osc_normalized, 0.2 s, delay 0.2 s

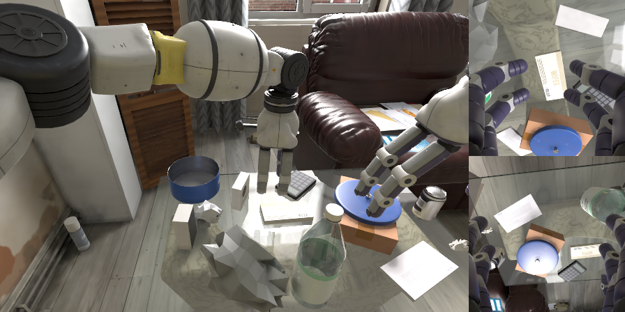R 630 -343 736, 0 0 -100, -8 100 0, 202, tips 29 -117 235, 29 116 235, -29 116 235, -29 -116 235. L 842 -50 588, -2 1 -100, 100 -3 -2, 72, tips 29 51 233, 29 -46 233, -29 -46 233, -29 46 233. Camera 231 8 1083, 82 8 -56, 9 -100 0

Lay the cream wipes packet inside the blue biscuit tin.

[0.000, 0.000, 0.000, 0.000, 0.000, 0.000, -1.00, 0.000, 0.000, 0.000, 0.000, 0.000, 0.000, 0.000, 0.000, 0.000, 0.000, 0.000, 0.000, 0.016, -0.045, -0.138, -0.001, 0.009, 0.110, 0.07, 0.000, 0.000, 0.000, 0.000, 0.000, 0.000, 0.000, 0.000, 0.000, 0.000, 0.000, 0.000]
